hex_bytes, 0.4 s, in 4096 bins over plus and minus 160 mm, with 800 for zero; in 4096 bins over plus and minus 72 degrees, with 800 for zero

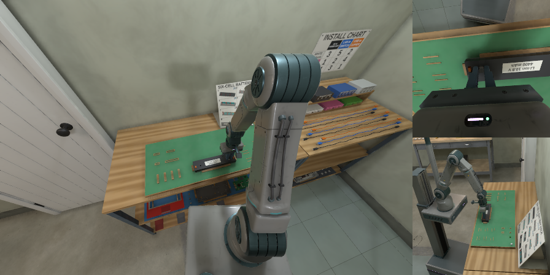R 130 660 433, 0 100 0, -96 0 -26, 13. Base. Camera 720, 0 75 66, 100 0 0

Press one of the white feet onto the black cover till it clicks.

7FB80B7B1800800800FFE800800800
